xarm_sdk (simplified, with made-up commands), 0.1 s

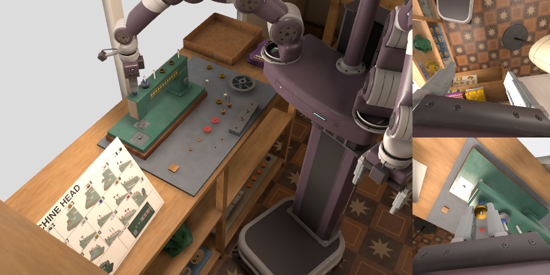R 458 -501 264, 1 -1 -100, -41 -91 1, 23. L 294 358 432, 0 0 -100, 0 100 0, 94. Base. Camera 946 574 1230, -41 -54 -73, -79 61 -1
right.set_servo_cartesian([458.4, -500.7, 264.0, 179.7, -0.5, -23.9])
right.set_gripper_position(212)
left.set_servo_cartesian([294.3, 358.4, 431.7, -180.0, -0.1, 180.0])
left.set_gripper_position(850)
base.move(0.0, 0.0, 0.0)

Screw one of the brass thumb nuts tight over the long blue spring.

right.set_servo_cartesian([457.9, -500.3, 264.8, 179.6, -0.6, -24.2])
right.set_gripper_position(164)
left.set_servo_cartesian([294.0, 358.5, 431.7, -180.0, -0.1, 180.0])
